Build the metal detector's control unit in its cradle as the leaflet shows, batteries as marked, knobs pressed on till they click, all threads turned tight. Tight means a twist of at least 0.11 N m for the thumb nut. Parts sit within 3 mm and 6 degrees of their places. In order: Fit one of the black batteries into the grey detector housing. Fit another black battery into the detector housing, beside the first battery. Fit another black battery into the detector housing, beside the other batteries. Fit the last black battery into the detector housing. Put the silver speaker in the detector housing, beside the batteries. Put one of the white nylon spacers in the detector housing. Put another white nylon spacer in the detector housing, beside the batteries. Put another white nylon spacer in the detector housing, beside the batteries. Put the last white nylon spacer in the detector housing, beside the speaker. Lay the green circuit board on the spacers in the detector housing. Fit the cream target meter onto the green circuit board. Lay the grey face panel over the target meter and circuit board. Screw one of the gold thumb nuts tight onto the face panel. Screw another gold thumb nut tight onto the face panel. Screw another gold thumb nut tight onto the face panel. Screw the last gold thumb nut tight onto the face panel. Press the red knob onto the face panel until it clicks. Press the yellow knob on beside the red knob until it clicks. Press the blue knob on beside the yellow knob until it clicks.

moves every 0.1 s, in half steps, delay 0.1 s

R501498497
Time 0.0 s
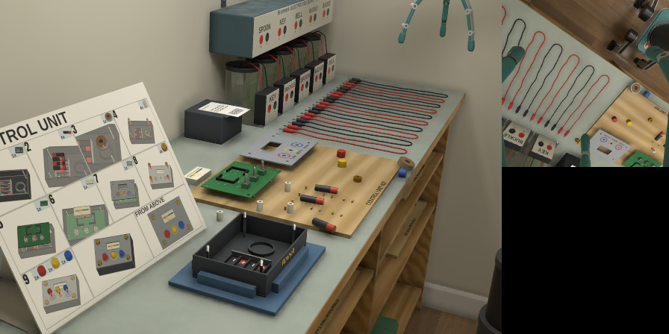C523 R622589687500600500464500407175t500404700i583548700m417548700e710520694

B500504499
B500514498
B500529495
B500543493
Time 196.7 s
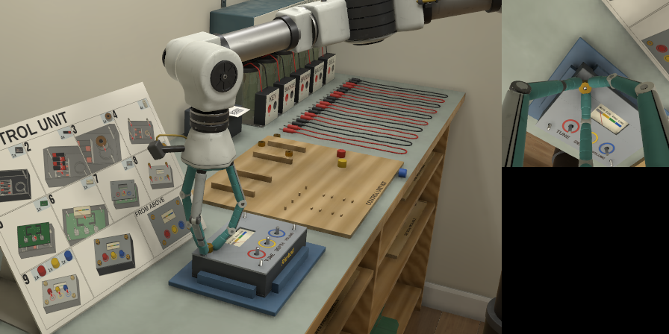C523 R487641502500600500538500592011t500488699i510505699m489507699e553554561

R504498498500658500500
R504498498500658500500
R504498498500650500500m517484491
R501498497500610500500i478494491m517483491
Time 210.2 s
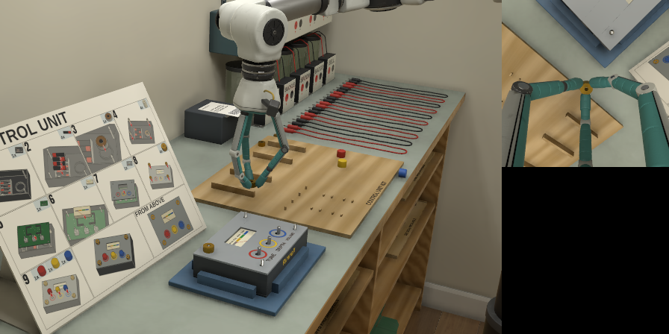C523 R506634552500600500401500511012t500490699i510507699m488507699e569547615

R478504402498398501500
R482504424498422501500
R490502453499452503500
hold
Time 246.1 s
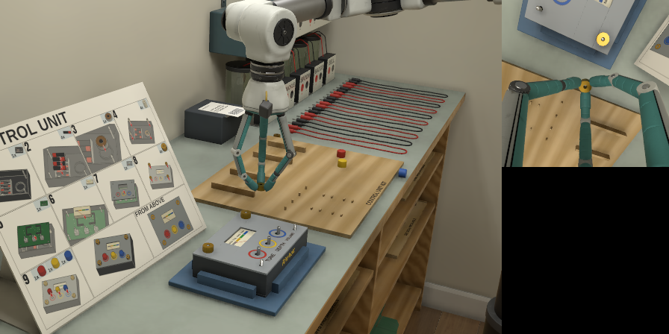C523 R510633546500600500411500546012t500487699i512506699m490506699e569550612

R497502329500392500500
R497502329498392501500
R496504330498394501500m510490495
R496506336499398503500
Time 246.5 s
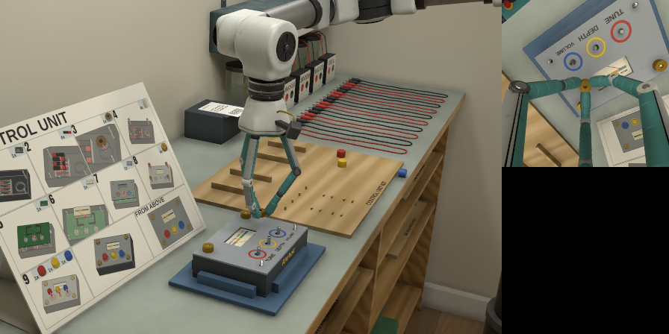C523 R509634519501600500401501488012t500487699i512506699m490506699e558550592

R498506362499414503500
R500504393499432503500
R501500435498458501500t500511496i489492496m512492496
hold
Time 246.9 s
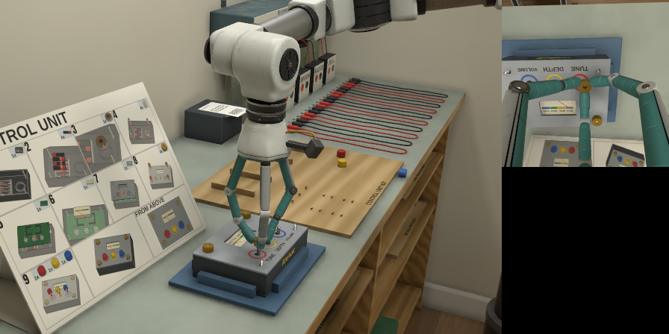C523 R508635496500600500419500441012t500487699i512506699m489505699e553550572

hold
hold
hold
hold
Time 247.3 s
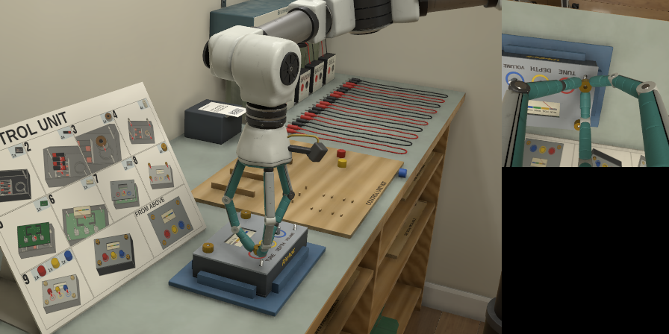C523 R508635492500600499425500434012t500488699i512506699m489506699e553550569

hold
R501500502
hold
R501500502503500501500
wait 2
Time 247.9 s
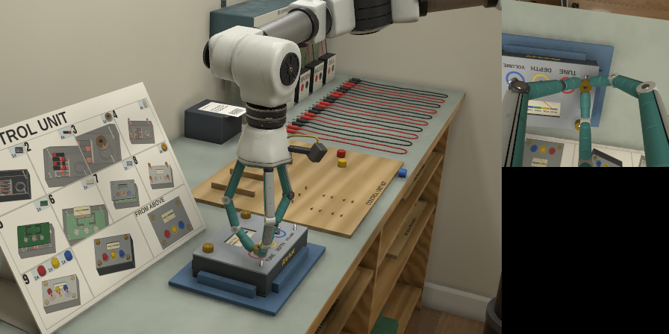C523 R508635492500600500425500434012t500488699i512506699m489506699e553551569

R502498499500500500500i488492495m512490494
hold
hold
R505502497
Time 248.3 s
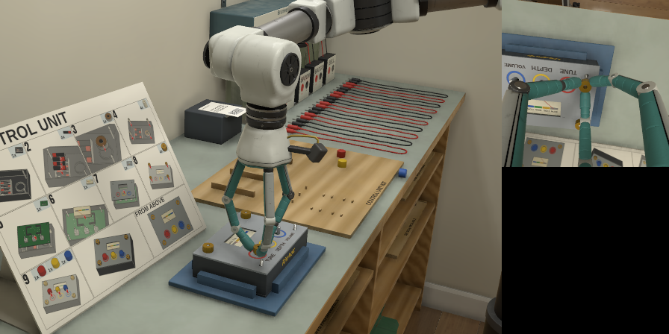C523 R508635492500600500425500434012t500487699i512506699m490506699e553550569

R507506496
R509508496
R511508495
R509510496
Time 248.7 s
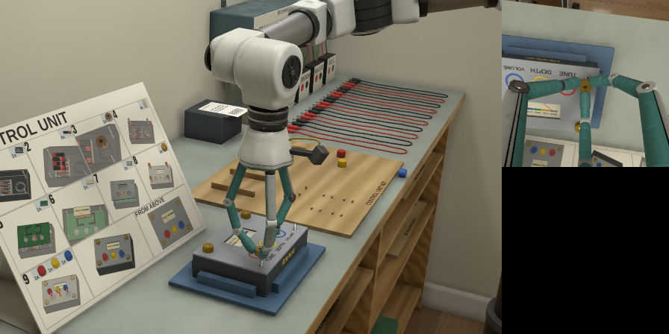C523 R509636492500600500425500434012t500487699i512506699m490506699e553551569

R507510496
R504512498
R501512497
R501512497
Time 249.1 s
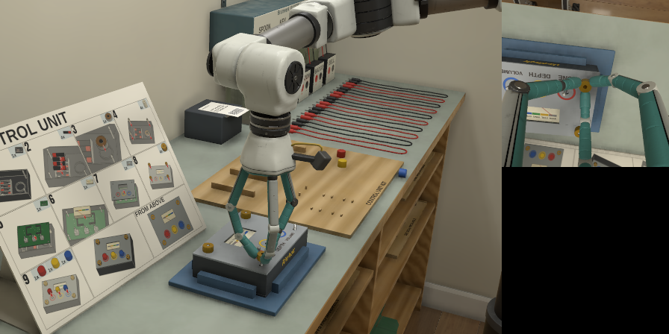C523 R510638492500600500425500434012t500487699i512506699m490506699e553552568

R502512499
hold
hold
hold
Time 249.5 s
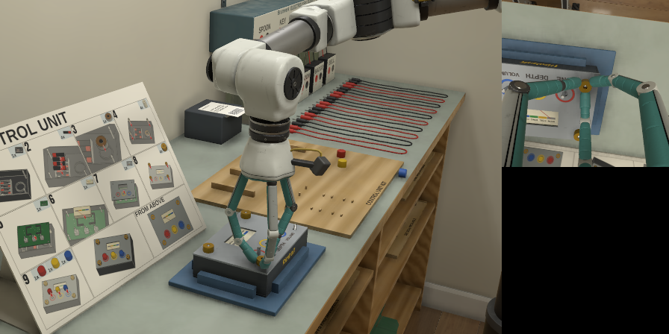C523 R510640492500600500425500434012t500487699i512506699m490506699e553553568

R502500499500550500500t500512496i486491494m513490494
R502500499500600500500t500513496i485491494m515489494
R503500501500640500500t500513495
R504500500500654500500
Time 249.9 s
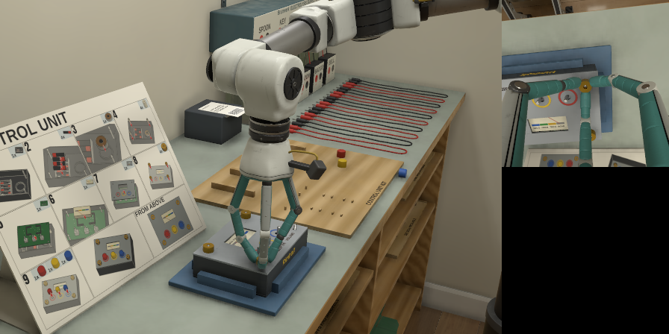C523 R509640492500600500409500460012t500487699i511506699m490506699e553553568

R504500500500660500500e503518501
R504500498500662500500i484490494
R504500498500662500500
R504500498500660500500i484490493m514487493
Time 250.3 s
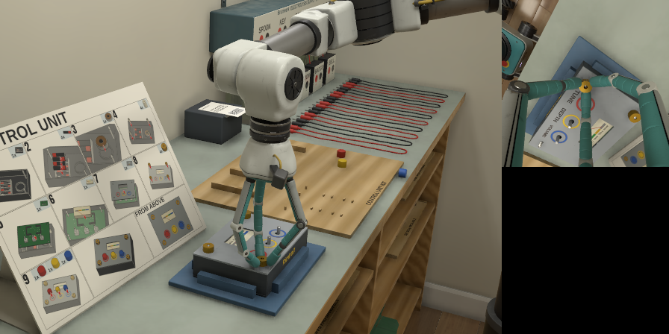C523 R510640492500600500411500545012t500488698i512506699m490507699e554555569

R504500498500660500500
R504500498500662500500e505522497
R502500499500662500500
R501500497500662500500
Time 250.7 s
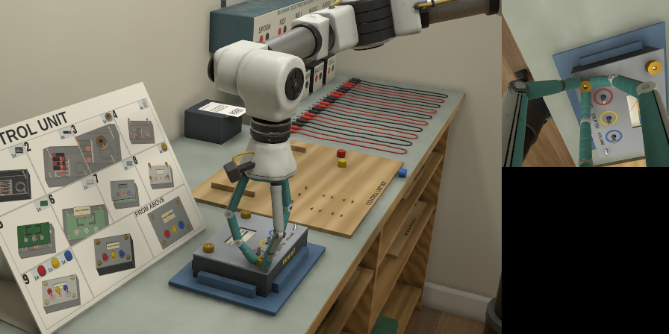C523 R510640492500600500479500598012t500488698i512506699m491506699e554558569

R501500497500662500500
R502500499500662500500
R502500499500662500500
R502500499500662500500
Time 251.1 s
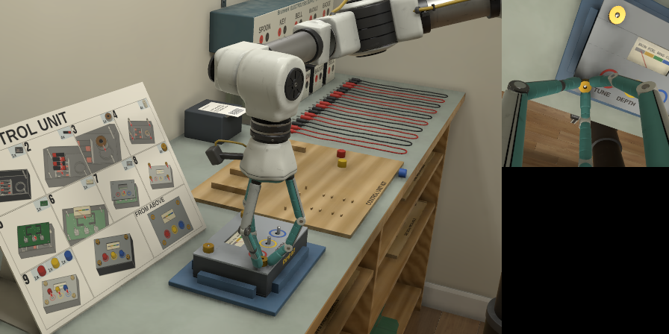C523 R510640492500600500563500578012t500487698i511506699m490506699e555561568

R502500499502662499500e508526494
R502500499502662499500
R502500499502662499500m513488494
R502500499500660500500
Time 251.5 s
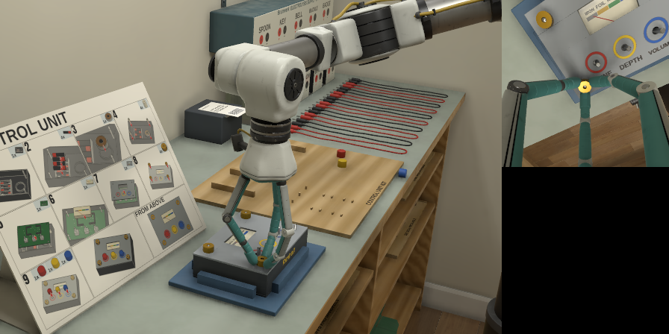C523 R510640491500600500599500488012t500487698i511505698m490505699e557565568

R500500500500660500500i486491495
R502500499500662500500
R503500501502662499500e512530492
R503500501502662499500
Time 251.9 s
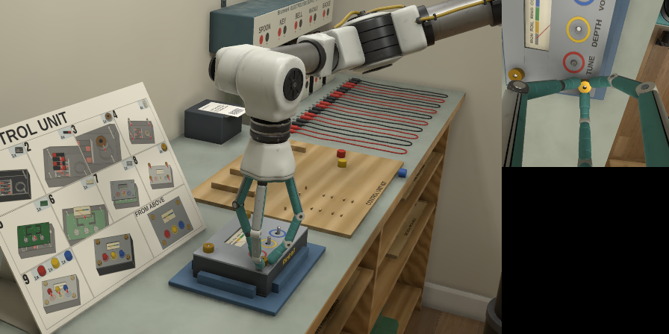C523 R510640491500600500562500422012t500487698i511506699m489505699e558568567

R503500501502662499500
R503500501500654500500i487490494m515488493
R503500501500612500500
R503500501500564500500
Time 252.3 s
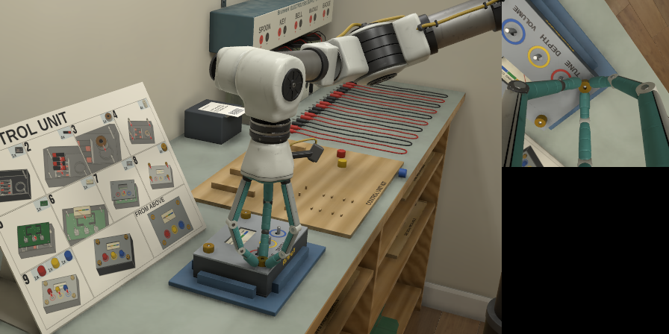C523 R510640491500600500480500402012t500487698i510506699m489505699e560573566

hold
hold
hold
hold
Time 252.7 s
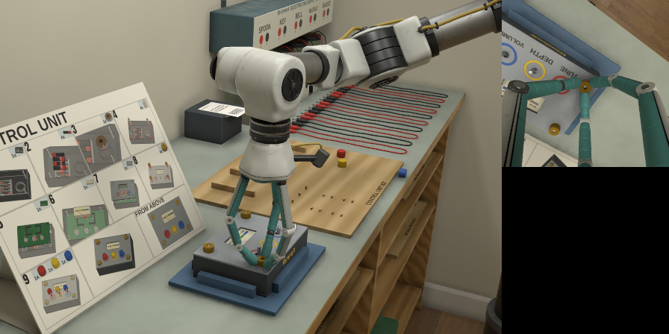C523 R510640491500600500462500408012t500487698i511506699m489505699e560574565

R503498501500450500500t500507498i493494497m508494497
R503496501500400500500t500499500i499500500m500500501
R503496501500358500500i501500500m499501500
R502498499500344500500t500498500i501500500e489474505
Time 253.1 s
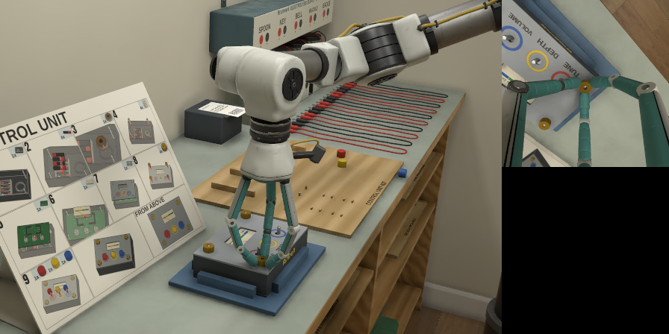C523 R510640492500600500491500400015t500486698i511508699m487506700e560573566

R502498499500340500500t500498500i502501500m500501499
R502498499500340500500t500498500i502501500m499501500
R502498499500338500500t500499500m499501500
R502498499500338500500i502501500m498502500
